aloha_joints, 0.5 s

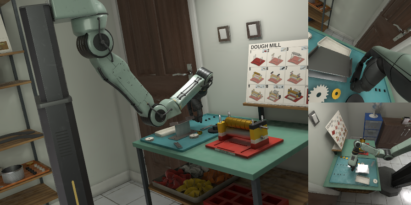R joints -14 26 89 37 -101 -63, 587 258 839, 1 1 -100, 2 100 1, 53, tips 19 7 149, 20 104 150, 8 54 76, -13 51 68. Torso joints 590. Base. Camera -165 -1314 1300, 31 93 -20, 92 -35 -16
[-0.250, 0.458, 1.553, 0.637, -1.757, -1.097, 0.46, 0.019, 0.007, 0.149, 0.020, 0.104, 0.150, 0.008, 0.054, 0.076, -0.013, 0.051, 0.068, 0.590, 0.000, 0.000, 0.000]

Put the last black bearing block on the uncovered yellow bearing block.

[-0.069, 0.355, 1.887, 0.521, -1.791, -0.708, 0.33, 0.020, 0.031, 0.148, 0.021, 0.083, 0.149, 0.008, 0.054, 0.076, -0.013, 0.051, 0.068, 0.590, 0.000, 0.000, 0.000]
